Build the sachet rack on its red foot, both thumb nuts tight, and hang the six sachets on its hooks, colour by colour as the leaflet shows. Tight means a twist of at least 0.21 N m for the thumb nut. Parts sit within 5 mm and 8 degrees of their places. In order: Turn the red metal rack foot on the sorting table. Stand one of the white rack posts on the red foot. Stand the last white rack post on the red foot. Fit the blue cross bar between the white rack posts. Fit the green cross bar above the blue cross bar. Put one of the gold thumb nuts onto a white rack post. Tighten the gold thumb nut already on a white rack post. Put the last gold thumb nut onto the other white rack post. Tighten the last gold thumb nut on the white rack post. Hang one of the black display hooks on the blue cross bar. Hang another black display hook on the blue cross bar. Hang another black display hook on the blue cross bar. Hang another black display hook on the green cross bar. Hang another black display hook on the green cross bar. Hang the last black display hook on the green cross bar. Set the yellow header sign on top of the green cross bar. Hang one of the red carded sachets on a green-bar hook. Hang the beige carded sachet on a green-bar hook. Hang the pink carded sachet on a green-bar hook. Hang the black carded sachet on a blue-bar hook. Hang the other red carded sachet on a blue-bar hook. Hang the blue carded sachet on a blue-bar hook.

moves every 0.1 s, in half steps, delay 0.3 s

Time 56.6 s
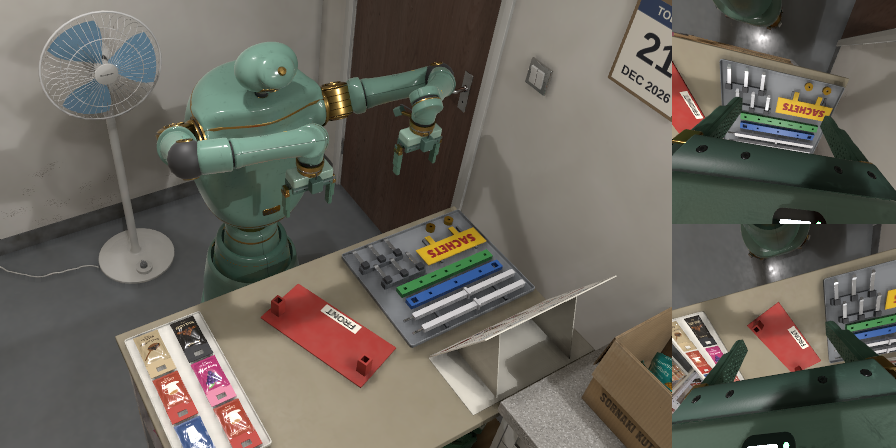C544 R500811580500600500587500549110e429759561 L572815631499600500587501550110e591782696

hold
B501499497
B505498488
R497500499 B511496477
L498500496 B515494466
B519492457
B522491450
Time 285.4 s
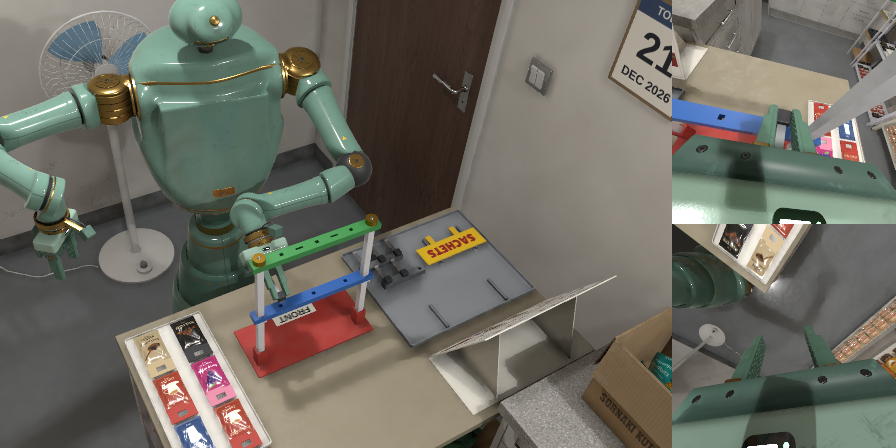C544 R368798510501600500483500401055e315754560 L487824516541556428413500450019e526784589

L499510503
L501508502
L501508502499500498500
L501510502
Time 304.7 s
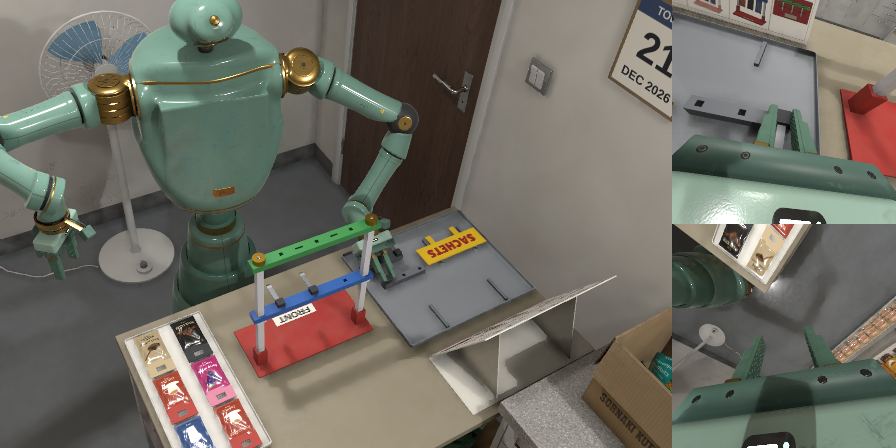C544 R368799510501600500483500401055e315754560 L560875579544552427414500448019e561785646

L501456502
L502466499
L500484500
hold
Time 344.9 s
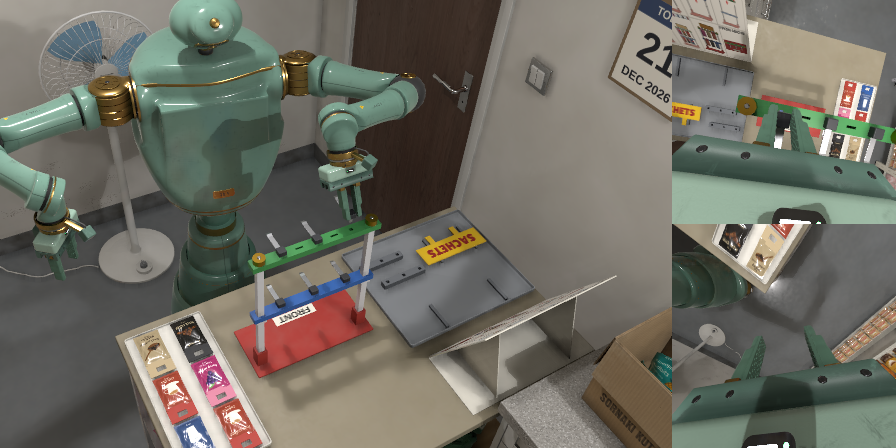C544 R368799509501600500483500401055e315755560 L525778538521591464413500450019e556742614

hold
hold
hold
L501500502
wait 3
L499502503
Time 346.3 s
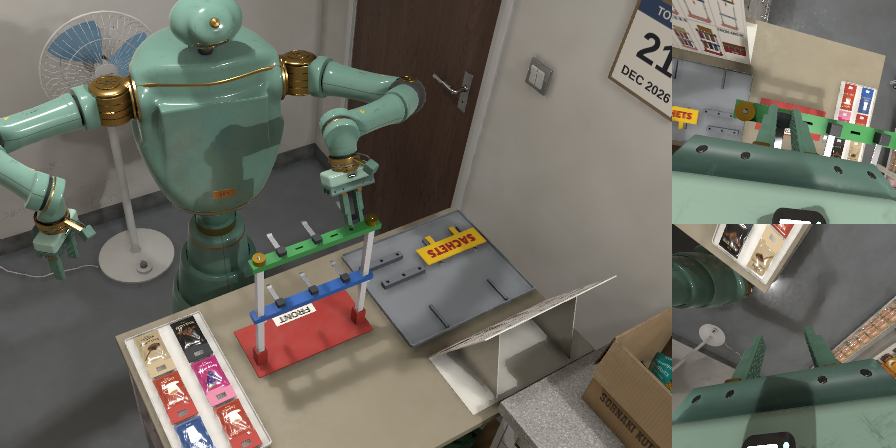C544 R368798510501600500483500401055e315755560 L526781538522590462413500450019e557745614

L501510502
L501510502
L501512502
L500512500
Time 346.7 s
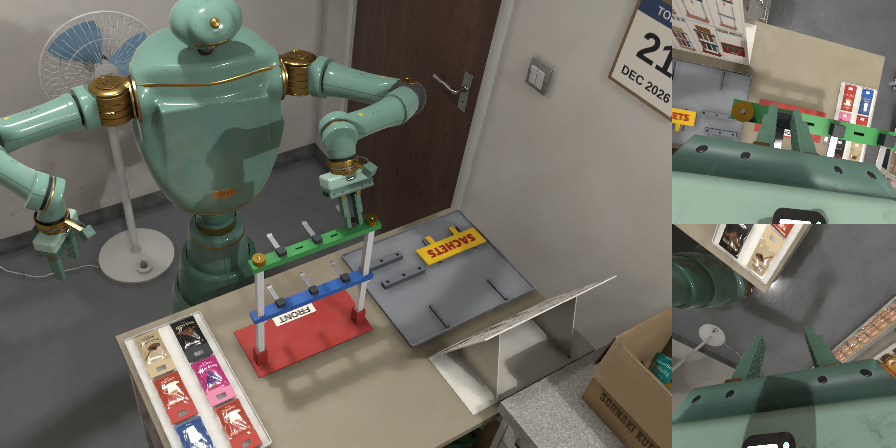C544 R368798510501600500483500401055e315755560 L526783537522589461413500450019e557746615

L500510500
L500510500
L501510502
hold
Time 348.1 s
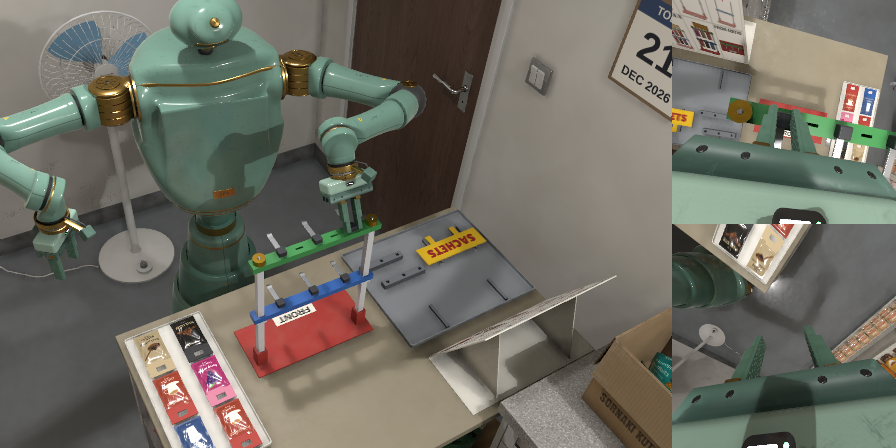C544 R368798510501600500483500401055e315755560 L526787538522589461413500450019e557748615

hold
L496486506
L493474512
L489460519
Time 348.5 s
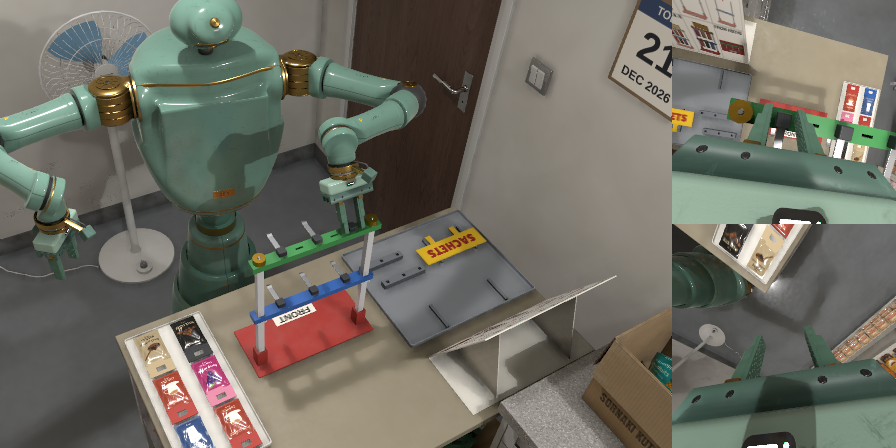C544 R368798510501600500483500401055e315755560 L526787538522589461413500450032e557748615

L490454525500500500540
L498454546502492508540
L508460570504484518536
L523476596507474528500
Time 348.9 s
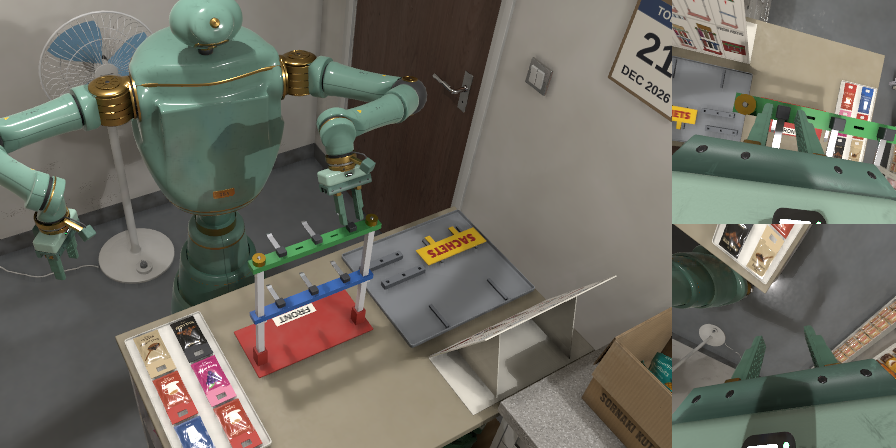C544 R368798510501600500483500401055e315755560 L525781540522589461413500450032e557745616

L535496612510468535500
L547516618512464539500
L554530614513460536500
L559544602512458530500
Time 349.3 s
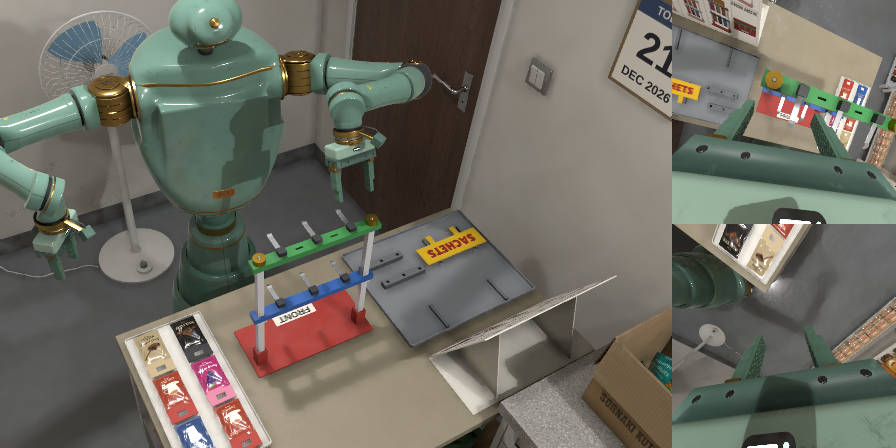C544 R368799510501600500483500401055e315755560 L527774556514593466422489439080e561740627

L564556593511458526500
L568568585511460522500
L572574578511460519500
L575578570512462516500
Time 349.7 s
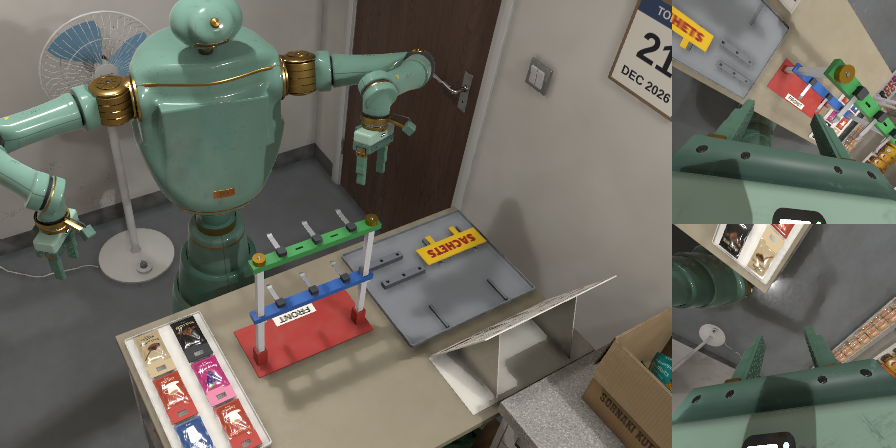C544 R368798510501600500483500401055e315755560 L538781578500597474446478419080e567747652

L575582566512462514500
L576584563510462511500
L575584561509462509500
Re501500502 L575586557511462508500e485514537
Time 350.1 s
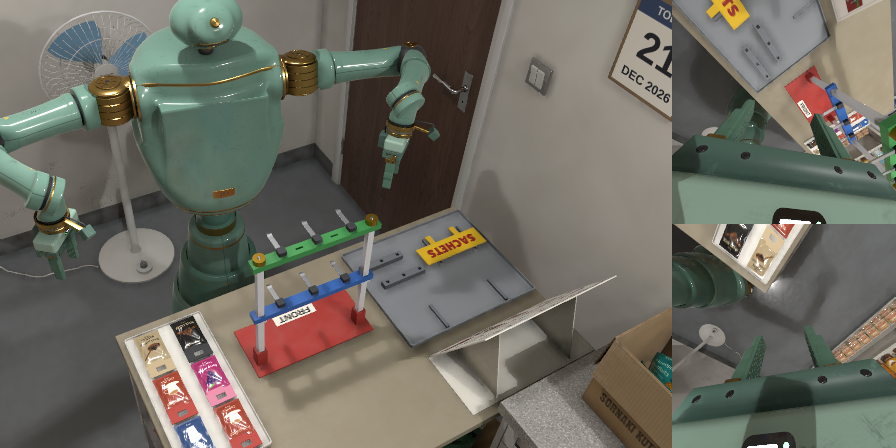C544 R368798510501600500483500401055e315755560 L553797594493598480474479406080e564755674

L576590550510464506500
L576594541511466504500
L575596535510468502500
L574598528510468497500
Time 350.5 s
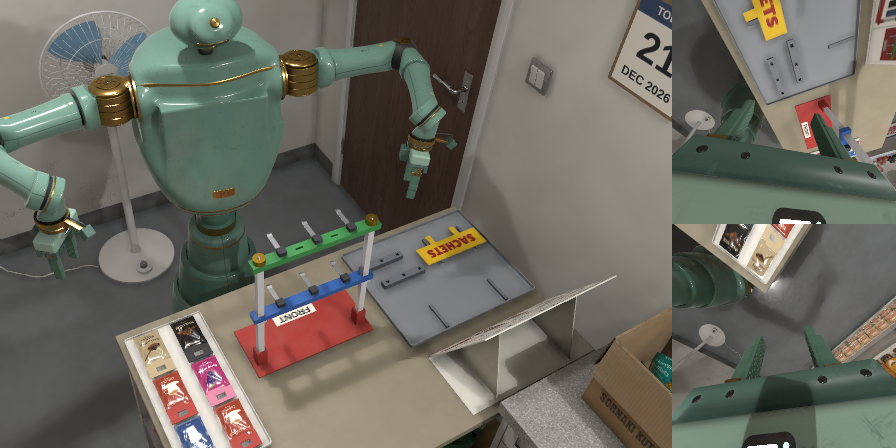C544 R368798510501600500483500401055e315755560 L568815607490598485503485401080e560758685

L575602521509470496500
L573602513510474493500
L572604507510474493500
L569604504509474491500
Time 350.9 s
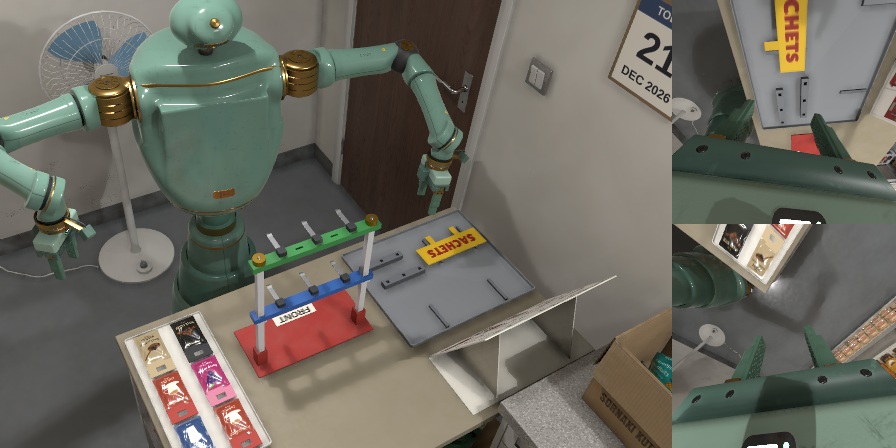C544 R368798510501600500483500401055e315755560 L584836615492599490526493404080e560759683

L564600504509476491500e518522409
L550590502507482492500e510526412
L534576497504488494500e503530425
L516566497
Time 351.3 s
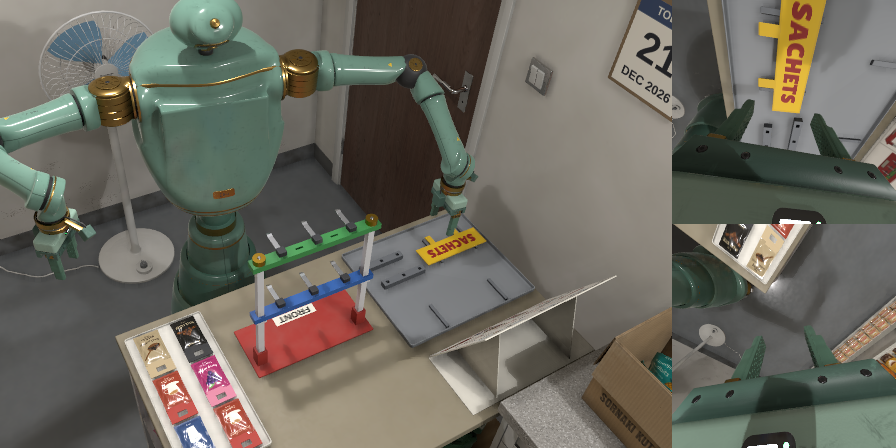C544 R368798510501600500483500401055e315755560 L598858617497600497544499410080e565761669

L505548496
L498528496499500498500
hold
hold
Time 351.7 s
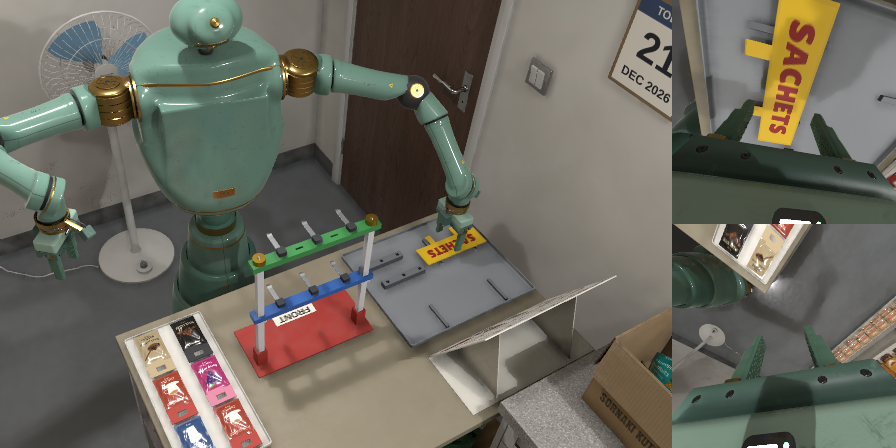C544 R368798510501600500483500401055e315754560 L605873618500600500550500414080e566768654

hold
hold
hold
hold
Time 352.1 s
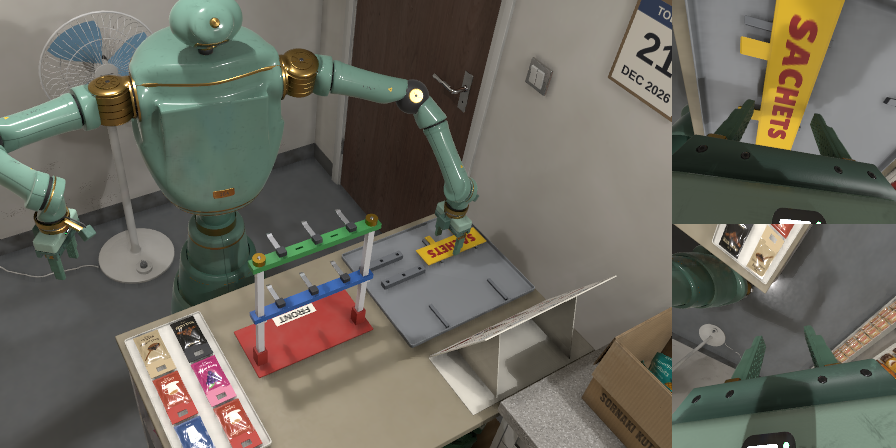C544 R368798510501600500483500401055e315754560 L605876618500600500550500414080e566770651

L499498498
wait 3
L499510503502500499500
L497518504
L497522504502498499500
L498522501
L500520500
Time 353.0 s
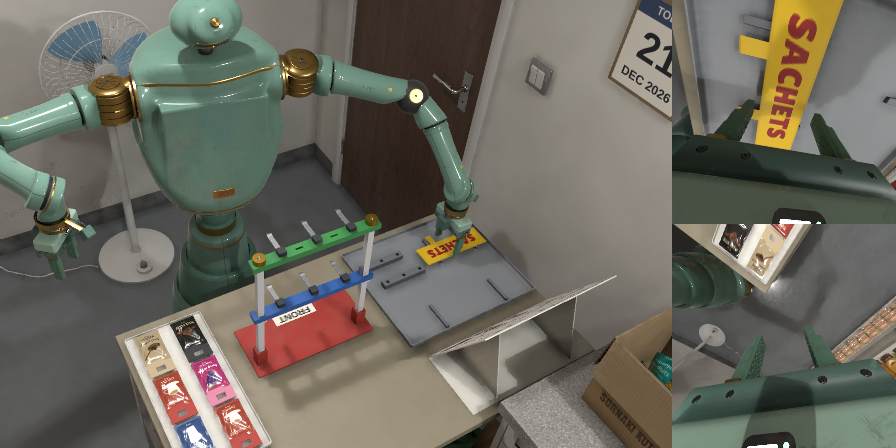C544 R368798510501600500483500401055e315754560 L605876618500600500550500414080e566770651

L500518500
L500510500
hold
hold
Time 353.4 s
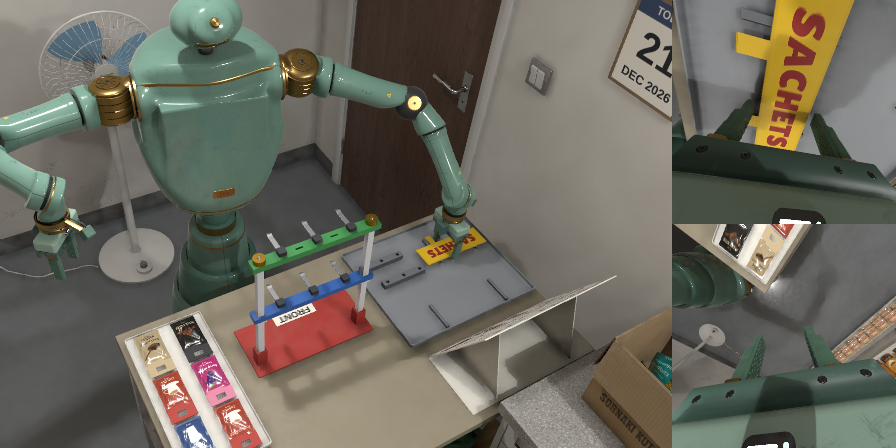C544 R368798510501600500483500401055e315754560 L604881618501600501551500414080e565773648

L501498502500500500460
L500500500500500500460
L500500500500500500460
L500500500500500500490
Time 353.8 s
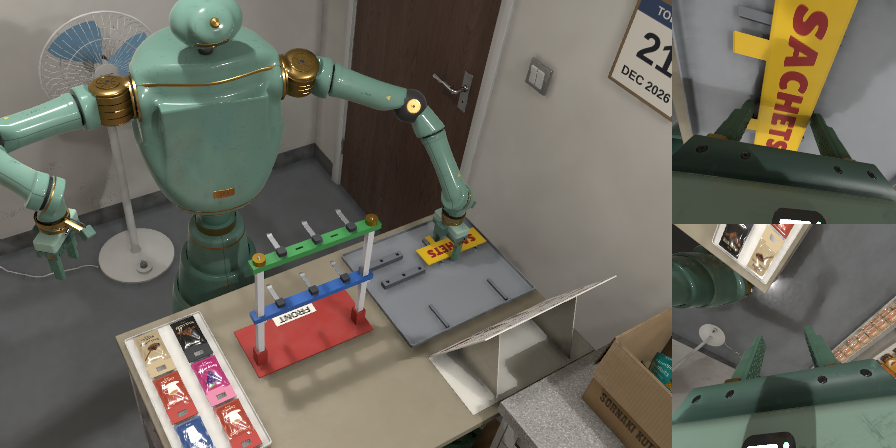C544 R368798510501600500483500401055e315754560 L604882618501600501551500414080e565775647

L500498500500500500490
L500488500500500500490
L501474502
L499460503
L498454501
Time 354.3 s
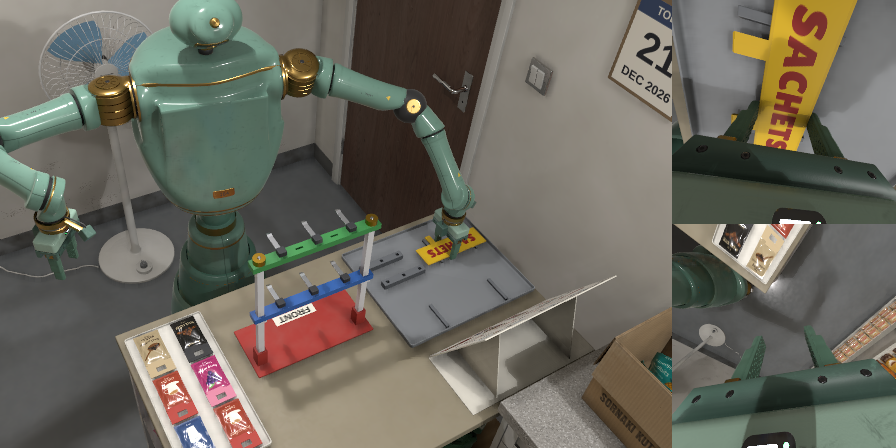C544 R368798510501600500483500401055e315754560 L604882618501600501551501414066e565775647

L500454500
L500460500500500500500
L501474502
hold
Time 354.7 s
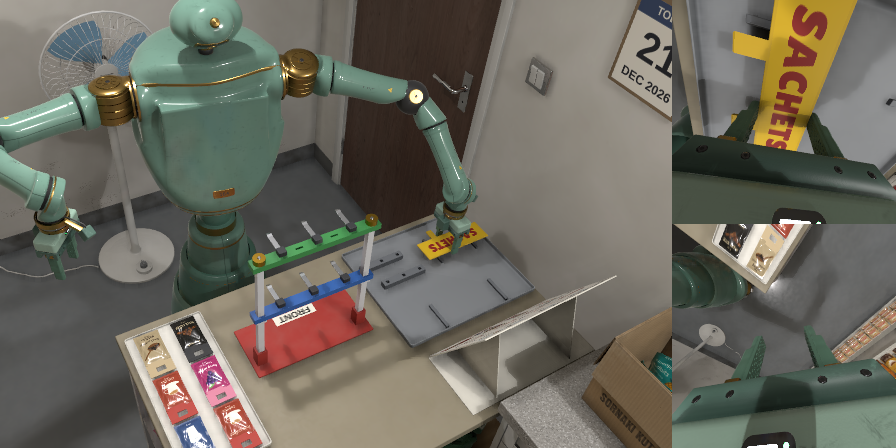C544 R368798510501600500483500401055e315754560 L604875618501600501551500414066e566769652

hold
hold
L493484495
L486466489501502497500
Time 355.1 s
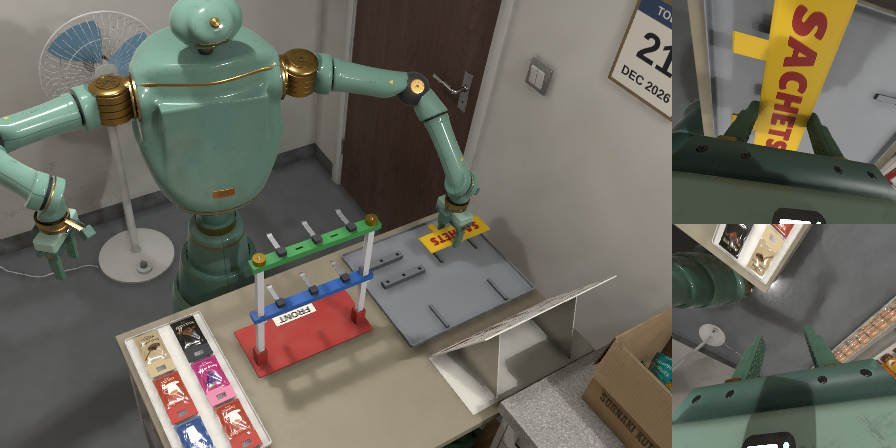C544 R368798510501600500483500401055e315754560 L604869618501600501551500414066e566766656

L476438483505504496500
L466418476507506496500
L458400469509508496500
L455392467509508496500
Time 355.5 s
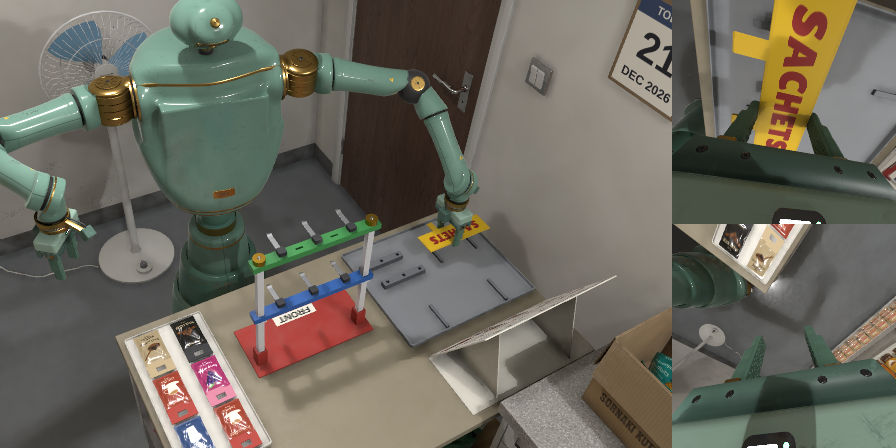C544 R368798510501600500483500401055e315754560 L603866617502600501551500414066e566765658

L454388465509506496500
L452388466510506497500
L451388464509508496500
L449390460507508492500
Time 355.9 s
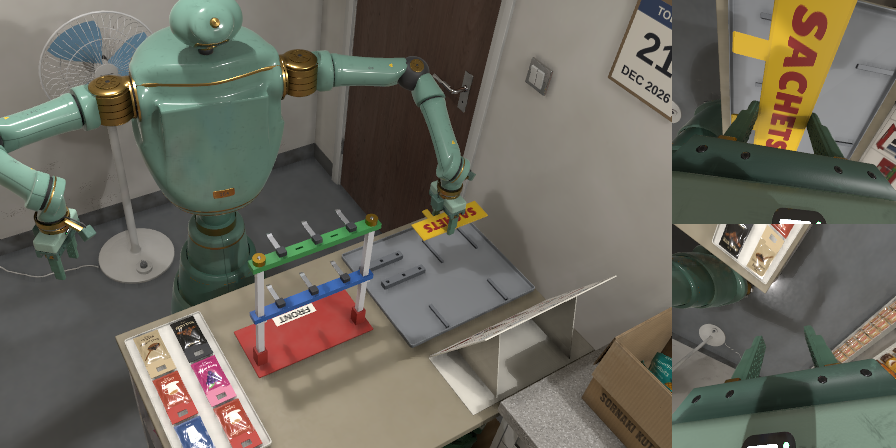C544 R368798510501600500483500401055e315754560 L595847610506600506546503411066e566759666

L446394458504508489500
L441398453499506489500
Re499500498 L439402448494506487500e504470467
L437406444492506484500
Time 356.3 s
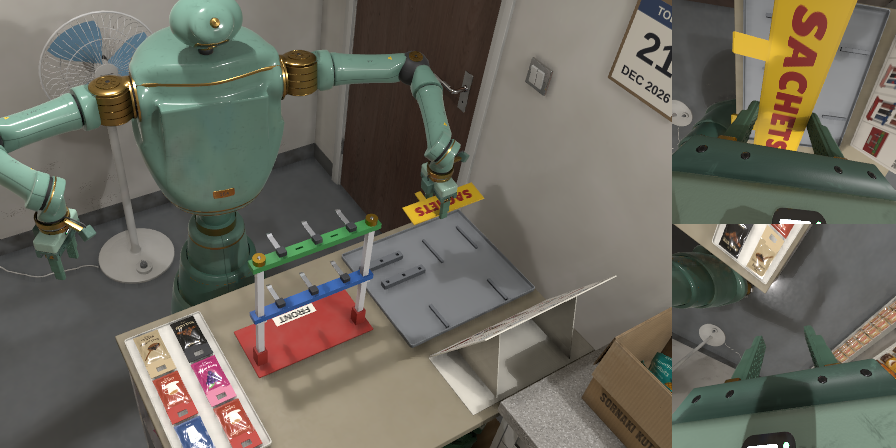C544 R368798510501600500483500401055e315754560 L585824602511599510542505409066e566756666

L432408440486506480500
L429414437482506478500
L427416433479506475500
L427420433476506474500
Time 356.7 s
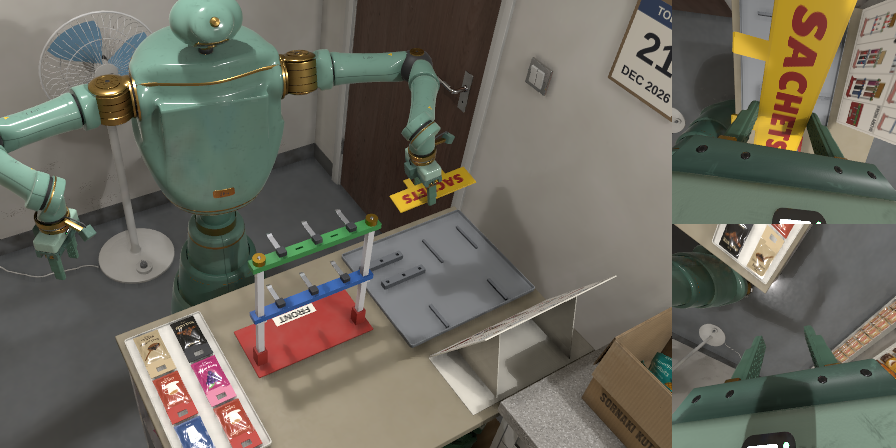C544 R368798510501600500483500401055e315754560 L573803592521597506538497408066e567751660

L424422432473506473500e484440436
L424422431472506474500
L424422431472506474500
L423424429469506473500
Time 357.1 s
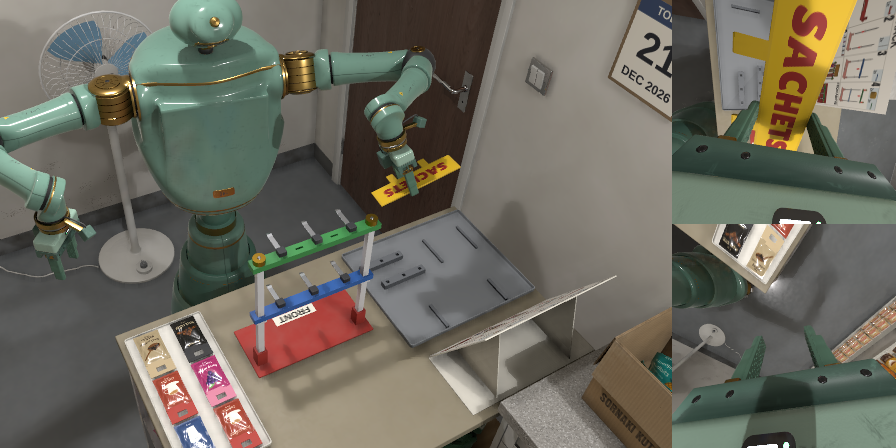C544 R368798510501600500483500401055e315754560 L559786577539592491532477408066e566743648

L419430426464508476500
L416438423458508478500
L409448420450510480500
L408464418443512483500
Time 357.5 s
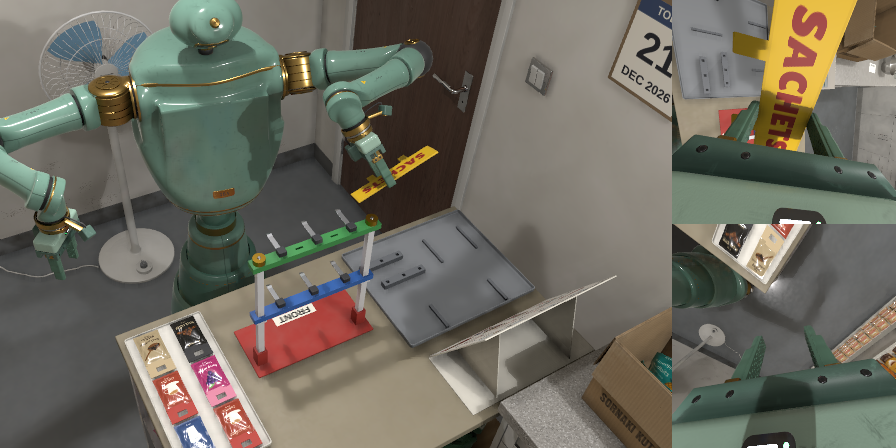C544 R368798510501600500483500401055e315755560 L545772564553580474523456413066e559728632

L411484419435516490500
L416502423431518496500e465532424
L422514431431520500500
L424520437434520501500
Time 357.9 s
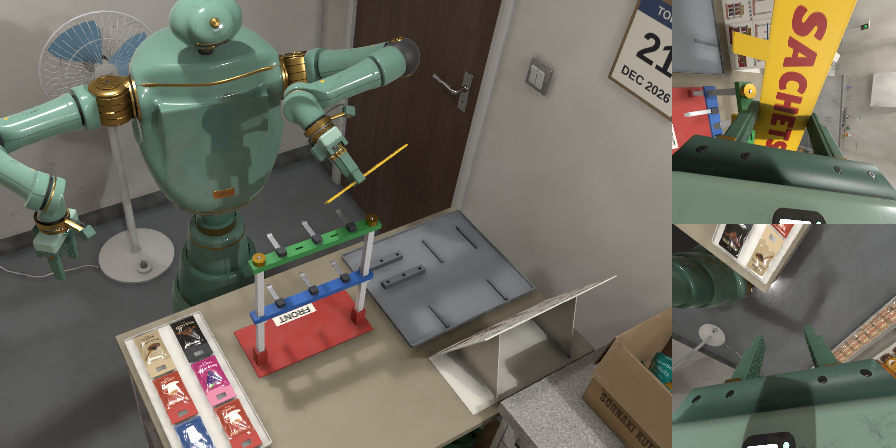C544 R368798510501600500483500401055e315755560 L527759547563558448509428431066e548720616

L435524449443518501500
L448530461454514502500
L472536478472508502500
L492538493489504501500
